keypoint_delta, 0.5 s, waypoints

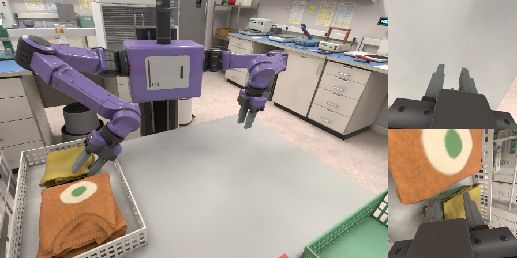R -311 465 511, -61 71 -36, -61 -70 -36, 40. L 217 402 746, -8 100 4, -49 -8 87, 30. Base. Camera 1319, 3 51 86, 100 -5 0

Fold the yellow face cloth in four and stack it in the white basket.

R503503501484481492520523512 L500499500 B500500500
